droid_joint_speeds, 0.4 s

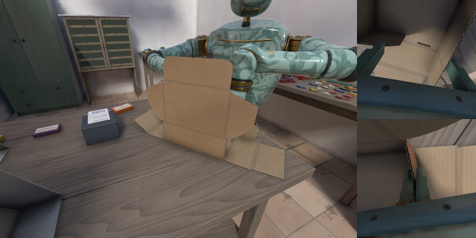R joints 96 30 -85 96 87 -90 81, 636 -106 44, 41 9 -91, 22 -97 1, 2. L joints 105 31 -87 100 117 -110 21, 563 119 79, 12 1 -99, -99 -11 -12, 103. Torso joints 170. Base. Camera 1064 240 365, -72 -50 -48, -57 82 -1

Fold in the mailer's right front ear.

[0.00, 0.00, 0.00, -0.01, 0.00, 0.00, -0.01, 1.00, -0.05, 0.00, -0.01, 0.00, -0.08, 0.04, -0.01, 0.06, -0.001, 0.000, 0.000, 0.000]
